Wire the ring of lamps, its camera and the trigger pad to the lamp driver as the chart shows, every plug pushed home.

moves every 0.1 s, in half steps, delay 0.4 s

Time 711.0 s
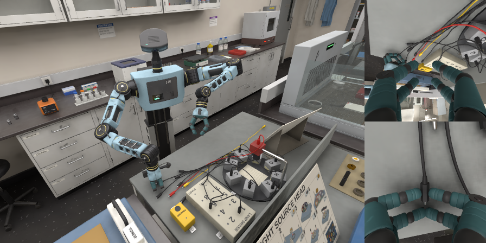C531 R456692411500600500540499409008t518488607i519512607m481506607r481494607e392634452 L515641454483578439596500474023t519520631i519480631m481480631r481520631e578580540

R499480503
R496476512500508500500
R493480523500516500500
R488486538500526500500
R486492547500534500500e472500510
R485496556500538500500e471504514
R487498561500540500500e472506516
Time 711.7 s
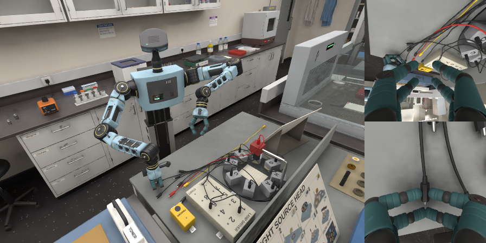C531 R456689412500600499538499408007t518488607i519512607m481505607r481495607e390633452 L515641454483578439596500474023t519520631i519480631m481480631r481520631e578580540

R490498563502540499500
R493498566502538499500
R497498566503538501500
R502498567503538501500
R504500568503538501500
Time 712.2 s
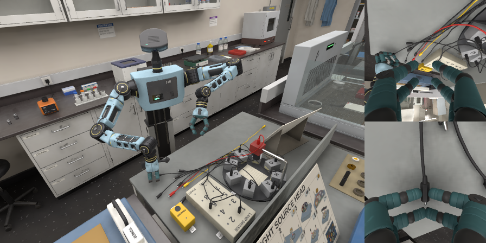C531 R453688421500600499515499401007t518488607i519512607m481505607r481495607e384634455 L515641454483578439596500474023t519520631i519480631m481480631r481520631e578580540

R509500569500538500500
R514500567500536500500
R518500566500536500500
R522500564502536499500
R526498563500538500500
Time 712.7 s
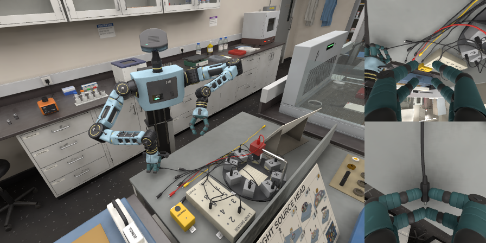C531 R453687436500600499484499401007t518488607i519512607m481505607r481495607e380637459 L515641454483578439596500474023t519520631i519480631m481480631r481520631e578580540

R531498561500538500500
R534498558500538500500
R536500557502536499500
R539500554502536499500
R543500553500538500500
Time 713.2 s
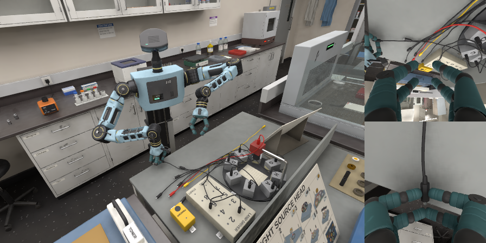C531 R457688451500600499456499410007t518488607i519512607m481505607r481495607e382642463 L515641454483578439596500474023t519520631i519480631m481480631r481520631e578580539

R543500547500536500500e551526514
R530498532500524500500
R514498516
hold
hold
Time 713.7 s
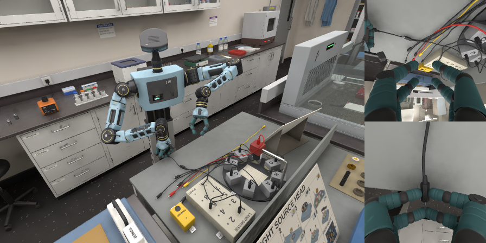C531 R465688464500600500431499427007t518488607i519512608m481505607r481495607e391650467 L515641454483578439596500474023t519520631i519480631m481480631r481520631e578580539

hold
hold
hold
hold
hold
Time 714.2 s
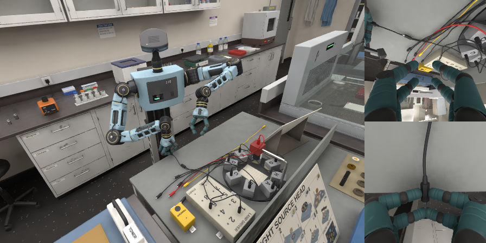C531 R469687468499600500424499435007t518488607i519512608m481505607r481495607e396652469 L515641454483578439596500474023t519520631i519480631m481480631r481520631e578580540

R505498509500494500500
R513496519500488500500
R519496525500484500500
R519496525500482500500
R518492523500484500500e522496490
R518490521499484498500e522490484
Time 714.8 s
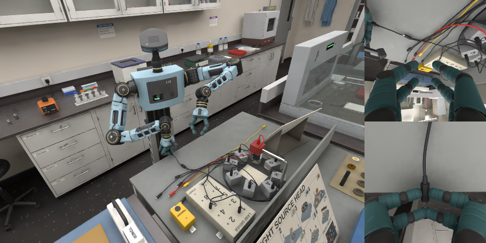C531 R470687468499600500425499434007t518488607i519512608m481505607r481495607e396652468 L515641454483578439596500474023t519520631i519480631m481480631r481520631e578580540

R519486519499486498500e523488482 L498500501
R518484517500486500500e525488481
R520480516500488500500e528486482
R522478514502488499500e529484480
R521476512502488499500e527482480
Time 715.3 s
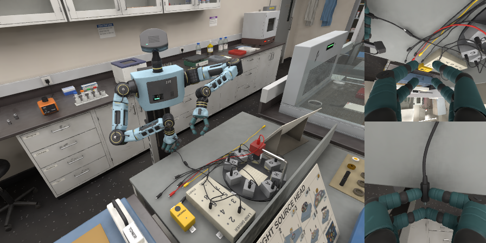C531 R474686473499600499434499425007t518488607i519512608m481505607r481495607e401652467 L515641454483578439597500474023t519520631i519480631m481480631r481520631e578580540

R519476513500488500500e528484482
R519476513500488500500e530482482
R519478513500488500500e528482482
hold
R504494505
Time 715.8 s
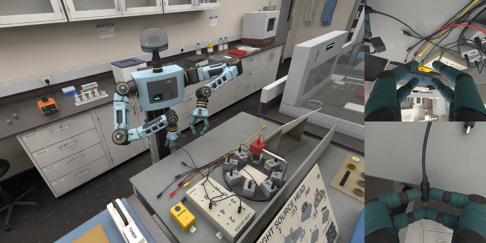C531 R479682476499600500442499419007t518488607i519512608m481505607r481495607e407648463 L515641454483578439597500474023t519520631i519480631m481480631r481520631e578580539

R499498503
hold
hold
hold
hold
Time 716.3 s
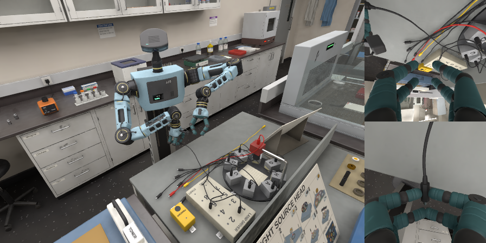C531 R483678478499600499448499415007t518488607i519512608m481505607r481495607e412645460 L515641454483578439596500474023t519520631i519480631m481480631r481520631e578580539

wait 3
R493490492500484500500e493480479
R487482481500470500500e485462463
R482476472500460500500e480448454
R482476470500458500500e478444455
R482476472500458500500e478442459
R482476472500458500500e477444463
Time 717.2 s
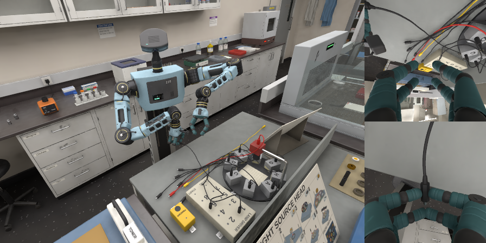C531 R482677478499600499452499412007t518488607i519512608m481505607r481495607e411642457 L515641454483578439596500474023t519520631i519480631m481480631r481520631e578580539

R485476474499460498500e476454472
R487476473501464496500
R491480473499472490500
R497484473496480482500
R504488473495490472500
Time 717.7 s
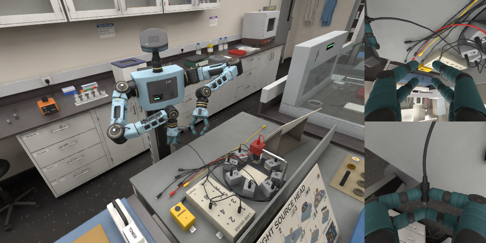C531 R479673472500600499480499402007t518488607i519512608m481505607r481495607e408632450 L515641454483578439596500474023t519520631i519480631m481480631r481520631e578580539

R509492476495498466500
R513494477495502461500e439512519
R515492476495506460500
R514492474494506458500
R516494473494506458500
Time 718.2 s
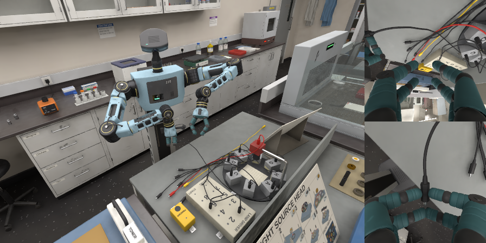C531 R478668465511599498501498400007t518488607i519512608m481505607r481495607e400627447 L515641454483578439596500474023t519520631i519480631m481480631r481520631e578580539

R517494475494506458500
R517492475494508458500
R519492477493508456500
R521492476493508456500
R524494477493506456500
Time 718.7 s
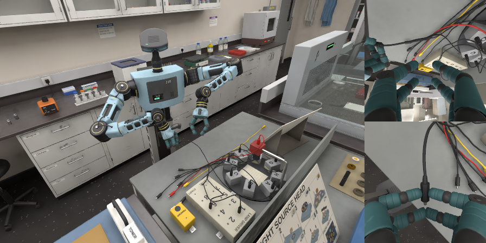C531 R483667459541591494496495400007t518488607i519512608m481505607r481495607e386629451 L515641454483578439596500474023t519520631i519480631m481480631r481520631e578580539

R528494478494506458500
R533494478494506458500
R535496480495508455500
R538496481495508455500
R538496481493506456500
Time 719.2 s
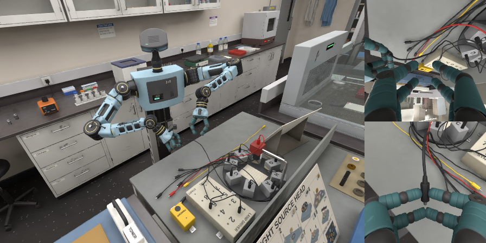C531 R488665453568573487489493401007t518488607i519512608m481505607r481495607e375631458 L515641454483578439596500474023t519520631i519480631m481480631r481520631e578580539

R540496482493506456500
R540496482494508458500i500489492
R540496482496508457500
R540494480494508458500
R540496482495508460500
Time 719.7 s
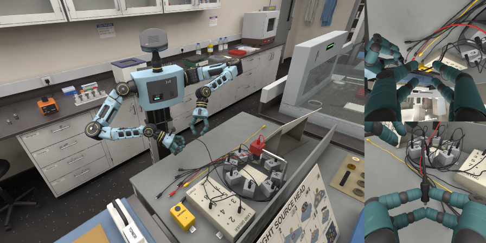C531 R497663448587546482482495402007t518488607i519512608m481505607r481495607e373637464 L515641454483578439596500474023t519520631i519480631m481480631r481520631e578580539

R543496483496506463500
R548498486497506472500
R549498488497504480500
R536498494498504488500
R516498499500502494500
